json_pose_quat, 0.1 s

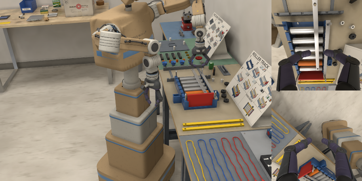R 342 -328 185, 0 0 -100, -98 18 0, 27, tips 0 -22 146, 0 21 147. L 385 220 156, 0 0 -100, 82 57 0, 33, tips 0 28 130, 0 -22 131. Base. Camera 949 -1432 995, -47 73 -50, 86 51 -5
{"right": {"position": [0.342, -0.328, 0.185], "rotation": [0.001, -0.640, 0.769, 0.000], "gripper": 0.027, "thumb": [0.000, -0.022, 0.146], "index": [0.000, 0.021, 0.147]}, "left": {"position": [0.385, 0.220, 0.156], "rotation": [0.001, 0.461, 0.887, 0.000], "gripper": 0.033, "thumb": [0.000, 0.028, 0.130], "index": [0.000, -0.022, 0.131]}, "base": [0.000, 0.000, 0.000]}

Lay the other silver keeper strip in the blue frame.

{"right": {"position": [0.342, -0.327, 0.185]}, "left": {"gripper": 0.029, "thumb": [0.000, 0.023, 0.130], "index": [0.000, -0.022, 0.130]}}
